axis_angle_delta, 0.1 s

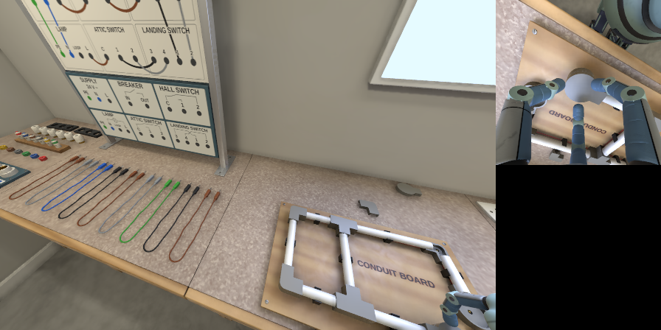R 165 -156 65, -1 -3 -100, 18 98 -3, 44, tips 0 -30 147, 26 15 147, -26 15 147. Base. Camera 87 224 483, 75 12 -65, 16 -99 0

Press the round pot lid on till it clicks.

position: 0.1 -0.3 -0.1; rotation: -0.99 -0.16 0.00 1.0; gripper: 3.4; thumb: 0.0 0.3 -0.1; index: -0.3 -0.1 -0.1; middle: 0.3 -0.2 -0.1
base: 0.0 0.0 0.0
